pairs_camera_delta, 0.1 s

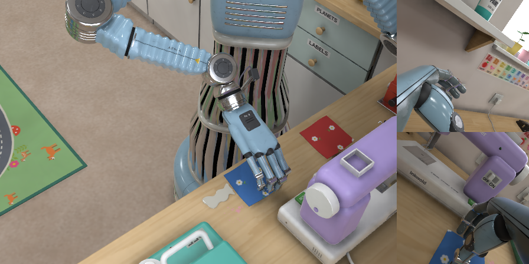R 144 84 1080, -1 67 74, 56 62 -55, 60, tips 16 51 128, 25 127 127, 6 127 127, -11 128 122, -27 131 106. L 420 -37 854, -85 53 -3, -45 -69 56, 108, tips 16 -23 126, 25 -155 127, 7 -155 127, -11 -156 122, -28 -156 103. Camera 1641, 2 -67 -74

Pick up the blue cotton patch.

R: position x=+0 y=+11 z=+12 thumb thumb_x=+0 thumb_y=+0 thumb_z=+0 index index_x=+0 index_y=-1 index_z=+0 middle middle_x=+0 middle_y=+0 middle_z=+0 ring ring_x=+0 ring_y=-1 ring_z=+0 | L: position x=-1 y=+0 z=+0 rotation rx=+0.0 ry=+0.1 rz=+0.1
